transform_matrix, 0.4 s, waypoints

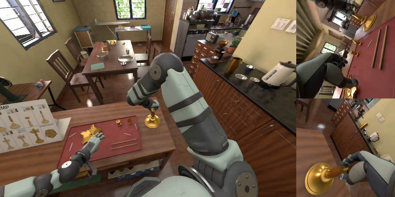R 487 -262 999, 0 0 -100, 10 -99 0, 19, tips 5 22 104, 20 52 105, 6 56 106, -8 36 47. L 447 112 951, 40 -10 -91, -63 69 -36, 52, tips 13 -7 105, 18 -72 105, 3 -72 105, -10 -72 102. Base. Head -27 46. Camera 127 -36 1548, 62 -32 -72, -46 -89 0
right matrix: 0.995 0.104 0.003 0.487 0.104 -0.995 -0.003 -0.262 0.003 0.003 -1.000 0.999; gripper: 0.019; thumb: 0.005 0.022 0.104; index: 0.020 0.052 0.105; middle: 0.006 0.056 0.106; ring: -0.008 0.036 0.047
left matrix: -0.658 -0.635 0.405 0.447 -0.721 0.686 -0.098 0.112 -0.215 -0.356 -0.909 0.951; gripper: 0.052; thumb: 0.013 -0.007 0.105; index: 0.018 -0.072 0.105; middle: 0.003 -0.072 0.105; ring: -0.010 -0.072 0.102
base: 0.000 0.000 0.000
head: -0.479 0.799

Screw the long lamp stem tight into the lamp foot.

right matrix: 0.995 0.102 -0.003 0.485 0.102 -0.995 0.000 -0.262 -0.003 0.000 -1.000 0.996; gripper: 0.021; index: 0.020 0.053 0.105; middle: 0.007 0.056 0.106
left matrix: -0.658 -0.635 0.405 0.447 -0.721 0.685 -0.098 0.112 -0.215 -0.356 -0.909 0.951; ring: -0.010 -0.073 0.102
